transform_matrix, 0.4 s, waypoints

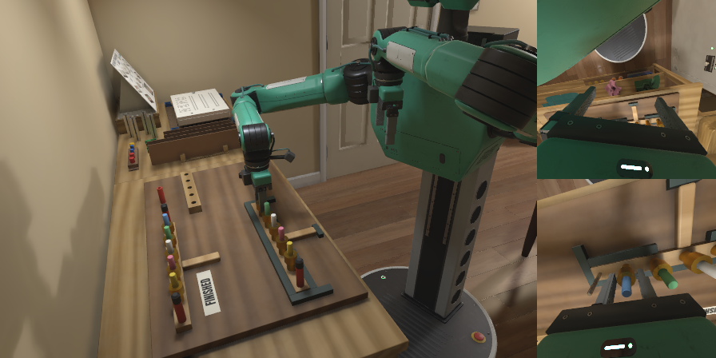R 495 -262 81, 1 0 -100, 40 92 1, 39. L 247 -38 294, -1 0 -100, 67 74 -1, 110. Base. Camera 1006 483 678, -51 -70 -50, -78 62 -8
right matrix: -0.917 0.399 0.010 0.495 0.399 0.917 0.002 -0.262 -0.009 0.005 -1.000 0.081; gripper: 0.039
left matrix: -0.744 0.668 -0.009 0.247 0.668 0.744 -0.002 -0.038 0.006 -0.008 -1.000 0.294; gripper: 0.110
base: 0.000 0.000 0.000

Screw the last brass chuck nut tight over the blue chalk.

right matrix: -0.957 0.292 0.008 0.495 0.292 0.957 0.001 -0.262 -0.008 0.003 -1.000 0.081; gripper: 0.021
left matrix: -0.744 0.668 -0.010 0.247 0.668 0.744 -0.003 -0.038 0.005 -0.009 -1.000 0.294
